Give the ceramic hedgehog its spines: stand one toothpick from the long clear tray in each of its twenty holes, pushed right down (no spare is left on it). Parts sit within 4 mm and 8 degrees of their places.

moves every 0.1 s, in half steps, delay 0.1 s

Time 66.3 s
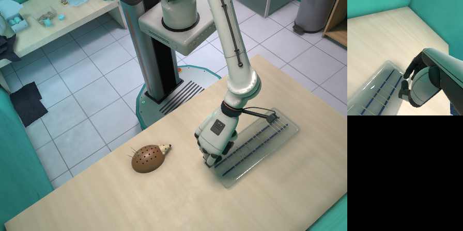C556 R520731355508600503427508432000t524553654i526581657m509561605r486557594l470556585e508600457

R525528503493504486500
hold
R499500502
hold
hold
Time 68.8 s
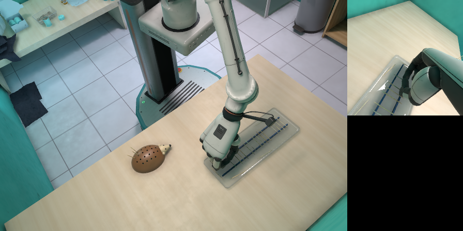C556 R524740355516599499426512434000t525558654i527574656m509562599r486558589l470557580e509603454

R508476493m500500501l500499500
R509476491r500500501
R505484494t500503499
Ri500497499r499500500
R499498502t501504498i501496498m499500499
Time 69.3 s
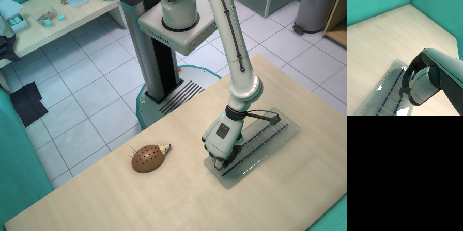C556 R526735353516599499426511434000t525558654i527574656m509562600r486558589l470556580e509602455

Rt501505498r500500499l500501499
R495494502i501495498r500500499
R478478499506496505500t500503499i500497499
R460462495515492511500l501500500
R442456491521490516500m500500501r500500501l501500501
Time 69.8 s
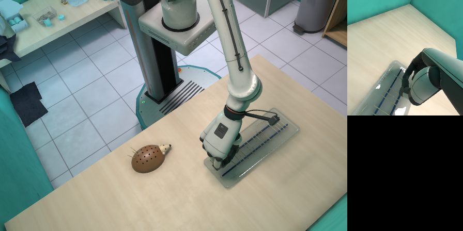C556 R523732353514599502427512433000t525558654i527574656m509562599r486558588l469557579e509602455

R432462491524488520500
R429470492526486521500t501504498
R427474491528486521500i501496498
R429476492528486521500t501505498r500500499
R429478492528486521500t501506497i501495497m500500499l500500499
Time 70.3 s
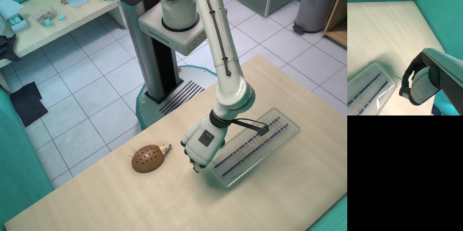C556 R504723351495596526433516428000t525558654i527574656m509562600r486558589l470557580e504604451

R428480493528486521500t500503499i500497499
R428482493528486521500m500501500l501500500
R430484494527486523500i500497498m500500501r500500501
R430486494525486522500t501504498i501496498
R430488494527486523500t501505498
